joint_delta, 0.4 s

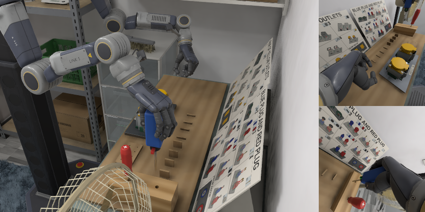R joints 14 31 -6 82 -3 -73 -6, 602 -308 258, 3 -18 -98, 100 -8 4, 38, tips 15 19 125, 21 71 125, 4 74 126, -13 74 122, -28 67 109. L joints 30 31 -18 55 56 -81 -45, 522 206 143, -27 -42 -87, -84 54 0, 6, tips 18 -32 107, 18 -62 108, 6 -44 74, -10 -40 66, -22 -39 59. Torso joints 767. Base. Camera 817 -887 743, -28 78 -55, 95 33 -1

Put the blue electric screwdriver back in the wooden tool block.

R510517508454483527516485t499521495i499491498m500492497r500496499 L501499500501500499500499t500500500i500500500m500500500r500500500l500500500 B500500500
